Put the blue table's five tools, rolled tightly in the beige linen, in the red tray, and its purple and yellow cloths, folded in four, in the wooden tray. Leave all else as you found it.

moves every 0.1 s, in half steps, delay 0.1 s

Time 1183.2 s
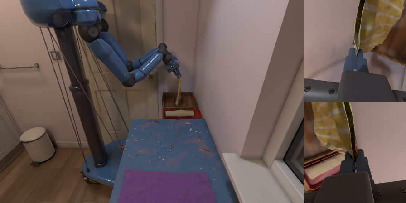C530 R548615540557582509582443496010e454599495 L550615574556582487418556504002e444599578

R526522500 L524522500
R527522498500500498500 L527524498
R525522498 L527522498500500498500
R525522498498500498500 L525522498
R525522498 L524524500498500498500
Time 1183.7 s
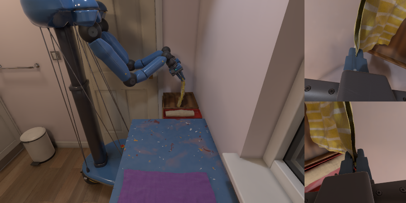C530 R555621540558581508582443496010e457597495 L556621574557581487418557504002e447597578

R525522498500500498500 L524522500
R526522500 L524522500500500498500
R524522500500500498500 L525522498
R523522498 L525520498500500498500
R525520498 L525520498
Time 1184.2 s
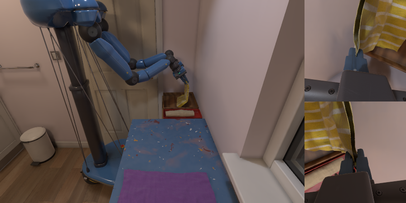C530 R563629540559581508581441496010e460595495 L564628573558581487419559504002e451594578

R524520500500500498500 L522520500500500498500
R523520498 L522520500
R523520498500500498500 L522520500500500498500
R524518500 L525518498
R524520500500500498500 L525520498500500498500
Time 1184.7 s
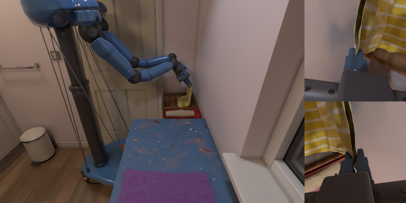C530 R569634540560580508580440496010e465592496 L571634573559580487420560504002e457590578

R523520498 L524520500
R523518498500498498500 L522520500500500498500
R520518499 L520518499
R518518499498500498500 L518518499500500498500
R516520499 L518516499
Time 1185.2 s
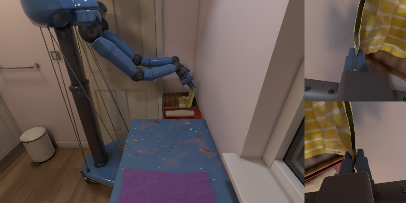C530 R576640539561579508579439497010e470588497 L577640573560579487421561504002e463584578

R516518501500500498500 L514518498498500498500
R512518498 L512518500
R511518498500500498500 L512518500500500498500
R510518500 L512518500
R510518500 L510518500
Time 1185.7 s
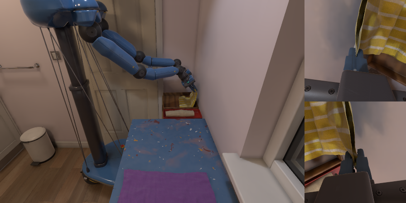C530 R580645539562578508578438497010e474584499 L581645572561578487422562504002e469578578

R510516500 L508518499500500498500
R508518499500500498500 L508518499
R506518501 L506516499
R504516501 L502510500e538442500
R502508500 L500504500e524460500
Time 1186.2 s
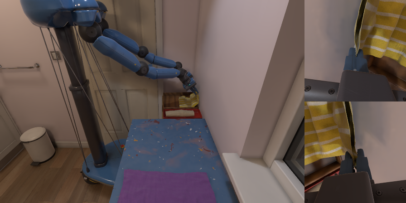C530 R582651539563577508578437497010e478580500 L584650572562577487422563504002e477566578

Le508486499
L498500500
hold
hold
hold
R492502501 L494502499e472544499
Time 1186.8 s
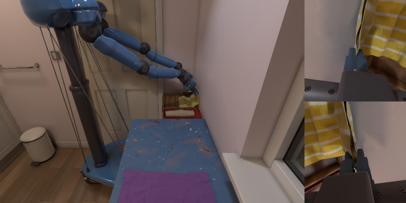C530 R582651539563577508578437497010e478580500 L584651572562577487422563504002e478564578

R484504501 L484504501e445582499
R480504501 L475506502
R477504502 L477502502
R477504502 L479504503
R478508500 L479508503
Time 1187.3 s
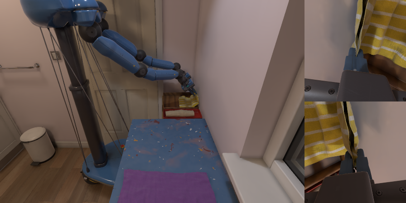C530 R578652540563577508578437497010e472586499 L579652573562577487422563504002e466581578

R480508501 L478510500
R480508501 L478510500
R476510500 L476510500
R473510502 L473510502
R473512502 L473510502
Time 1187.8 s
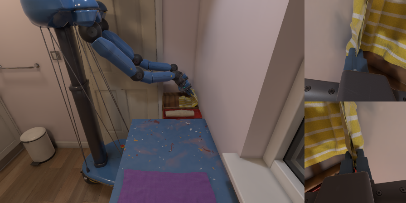C530 R572655540563577508578437496010e466591497 L573655573562577487422563504002e458589578

R475512502 L476512500
R478514500 L478514500
R478514500 L478514500
R478516500 L478514500
R478516500 L478516500
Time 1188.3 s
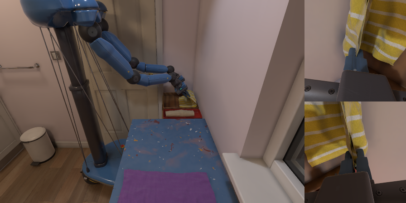C530 R565659540563577508578437496010e460595496 L566658573562577487422563504002e451594578

R478516500 L478516500
R477516502 L478518500
R480518501 L480518501
R482518501 L482518501
R482520501 L484518501
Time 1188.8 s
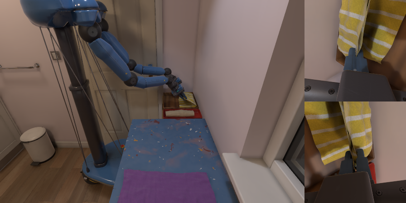C530 R559664540563577508578437497010e456598495 L560663574562577487422563504002e446598578

R484520501 L484520501
R486518500 L484518501
R486516500 L486516500
R486518502 L488518500
R488518500 L488518500
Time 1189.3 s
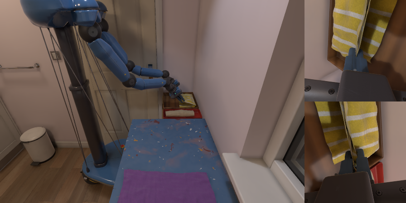C530 R555669541563577508578437496010e454599494 L556668574562577487422563504002e443599578

R490518500 L488518500
R490518500 L490518500
R490518500 L492518501
R492516501 L492516501
R496508499
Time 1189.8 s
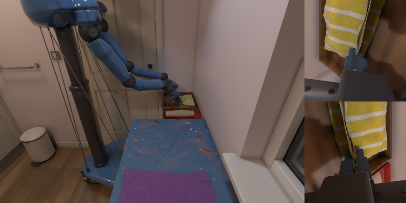C530 R552674541563577508578437496010e453599495 L553674574562577487422563504002e442600578

R498502500 L498502500
hold
hold
R500500500500500500506 L500502500500500500510
R500500500500500500510 L500504500500500500507
R498500500500500500504
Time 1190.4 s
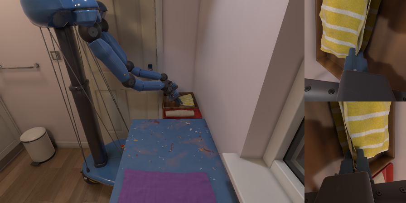C530 R552675541563577508578437496010e454599495 L553675574562578487422563504002e442600578

R498500500500500500512 L498502500500500500512
hold
hold
L500500500
hold
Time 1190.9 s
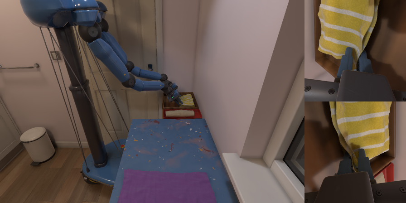C530 R551675541563577508578437496022e453599494 L552676574562577487422563503014e442600578

hold
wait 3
L500498500
R498498500 L498498500
R496498499 L496498499
R492498501 L492498501
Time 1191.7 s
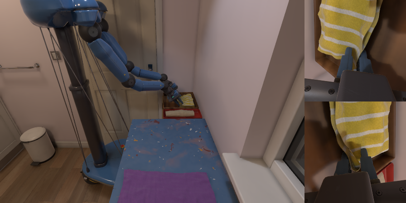C530 R551675541563577508578437496022e453599494 L552675574562578487422563504014e442600578

R486496502 L486496502
R480496501 L478496500
R478496500 L476496500
R478496500 L478496500
R480496501 L482496501
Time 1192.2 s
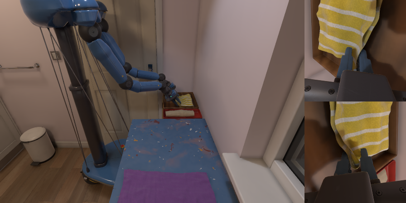C530 R545674541563577508578437496022e448602492 L546674574562577487422563504014e435603578

R482496501 L484496501
R488492500499500504500 L488492502499500504500
R490488498499500508500 L489486502501500508500
R490480498500500510500 L491478503500500510500
R490472498500500510500 L491472503500500510500
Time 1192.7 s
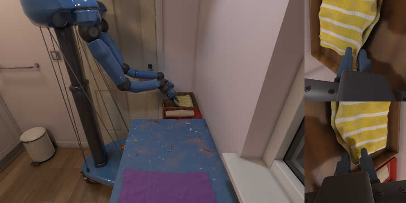C530 R542671541559580508581441497022e445604490 L543671575558581487419559504014e432604578

R492466497500500510500 L491464503500500510500
R492462497500500510500 L491458505500500510500
R493456495500500510500 L493454505500500510500
R495458495500500510500 L495456503501500508500
R498474498 L500472502501500506500
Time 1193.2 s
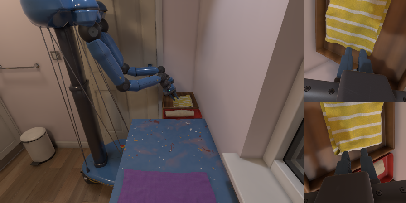C530 R540661540551586509586449497022e445604489 L541660576550586487414551504014e432604578

hold
R500500500 L500500500500500500500
hold
L500498500
hold
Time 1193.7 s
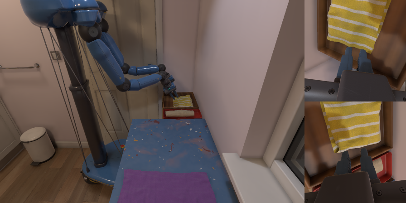C530 R540659540550586508586450496022e445604489 L541659576549586488413550504014e432604578

R500498498e500510500 Le500510500
Re500520500 Le500520500
R500498500e500526500 L500498500e500526500
Re500528500 Le500528500
Re500532500 Le500532500
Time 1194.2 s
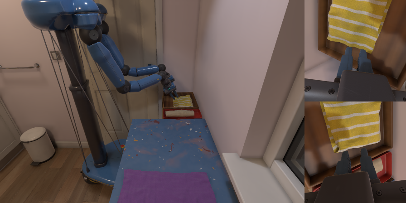C530 R540659540550586508586450496022e445609489 L541659576549586488413550504014e432609578

Re502536500 Le502536500
Re502538502 Le502538500
Re504538503 Le504538501
Re504538503 Le506538501
Re506538503 Le506538501
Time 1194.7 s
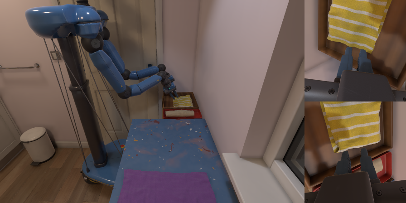C530 R540659540550586508586450497022e445620490 L541659576549586488414550504014e433620578

Re506534503 L500500500e506534501
R500500500e506530503 Le506530501
Re506526503 Le506526501
Re506522503 L500500500e506522501
Le504516501
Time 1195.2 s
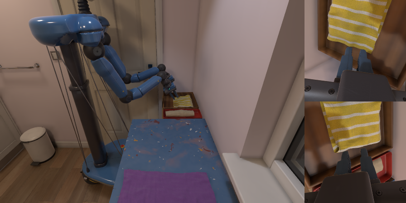C530 R540659540550586509586450496022e447628490 L541659576549586488414550504014e435628578

hold
hold
hold
hold
R512514502499500508494 L512516498501500506496
R524528504498502514500 L525530494504498513494
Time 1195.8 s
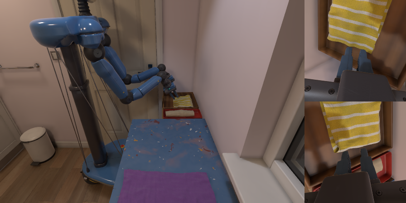C530 R540660540550586508587451497022e449628491 L542659576549586488413549504014e437628578

R528530505497502516493 L532532493503498517500
R526530504497502516500 L529530495503498517500
R522526504499502516494 L523528496504498515500
R516524503499500516500 L519526497504500515497
R514522502497500516497 L514524498504500515500
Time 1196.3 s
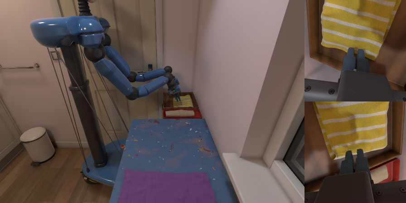C530 R547668541536593506593465496008e460621496 L549668575535593491407536504000e450621577

R512522500498502514500 L512522498504498515500
R510524500498502512500 L512524498502498512500
R510524500499500508500 L512522498501500508500
R510520500501500506500 L508522499501500504500
R506518499501500506500 L506520501501500504500
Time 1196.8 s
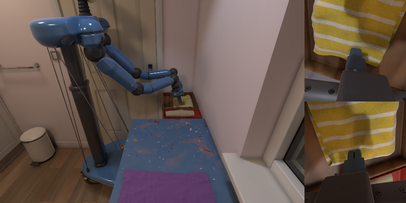C530 R551675541525597504597475496001e467615499 L553675574525597494403525504000e459614577

R504514499501500504500 L504516499499500506500
R502514498501500504500 L504512499499500506500
R504510501 L502508500
R502508500 L502506500
R500506500 L502506500
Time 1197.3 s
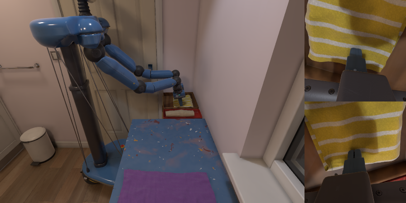C530 R552679541521598505598479495001e470613499 L554679574520598494402521504000e463610577

R500504500 L500504500
L500502500
R502502500 L502502500
hold
R504500499 L504500499
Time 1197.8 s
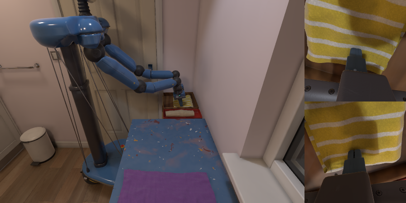C530 R552680541521598505598479495001e471612500 L555680574521598494402521504000e464609577

R506498499 L506500499
R508498499 L508500499
R510500500 L508500499
R510502500 L512498500
R512500500 L512500498
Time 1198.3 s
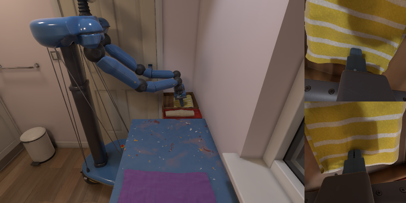C530 R555680541521598505598479495001e473610500 L557680574521598494402521504000e467606577

R514498500 L512500498
hold
L502498500
hold
hold
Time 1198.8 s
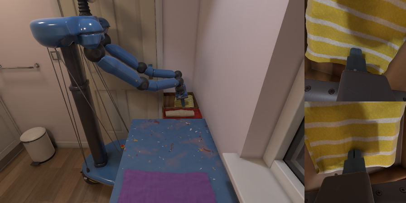C530 R557680541521598505598479495001e475608501 L559680574521598494402521504000e469603577

R500502500 L500502500
R500504500 L500506500
hold
R500502500
hold
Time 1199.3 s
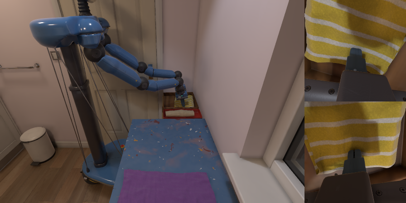C530 R557681541521598505598479495001e475608501 L559681574521598494402521504000e470603577

hold
L500502500
R500502500 L500504500
hold
R500502500
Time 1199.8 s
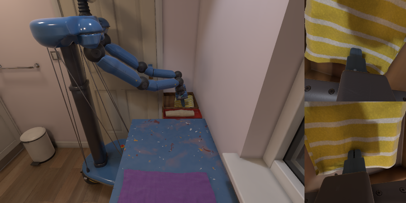C530 R557681541521598505598479495001e475608501 L559681574521598494402521504000e470602577

hold
hold
R500504498 L500504500
hold
R500504500
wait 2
R502504498 L500504500
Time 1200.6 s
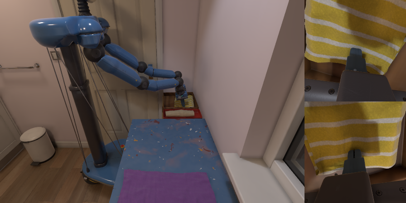C530 R557681541521598505598479495001e475607501 L559681574521598494402521504000e470602577

R504504499 L502504500
R506504499 L504504501
R508504499 L506504499
R508504499 L508504499
R508504499
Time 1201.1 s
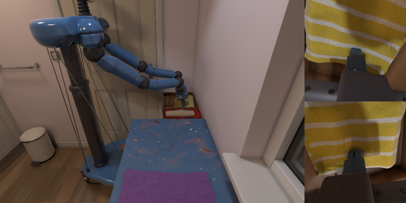C530 R558681541521598505598479495001e477606502 L560681574521598494402521504000e472600577

R508504499 L504502501
R508504499 L506502501
hold
hold
hold
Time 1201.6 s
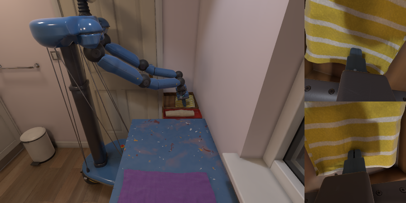C530 R559681541521598505598479495001e478604502 L561681574521598494402521504000e473598577

hold
R492504501 L490504500
R484504501 L478504500
R477502502 L471502501
R477502502 L471504503
R480504501 L473504504
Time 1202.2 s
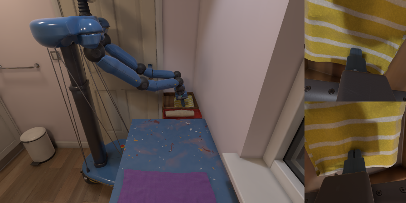C530 R555681541521598505598479495001e474609501 L556681574521598494402521504000e465608577

R482504501 L475502502
R484502501 L480502501
R486502502 L482502501
R488502502 L484502501
R488502502 L486502502
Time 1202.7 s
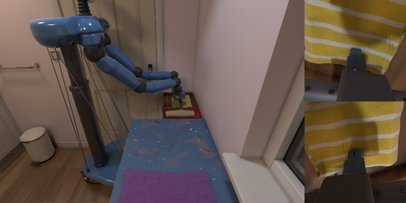C530 R551681541521598505598479495000e470613500 L550681575521598494402521504000e459614577

R489502502 L488502502
R492502501 L490502500
L494502501
R498502500 L496502499
R498500500 L498500500
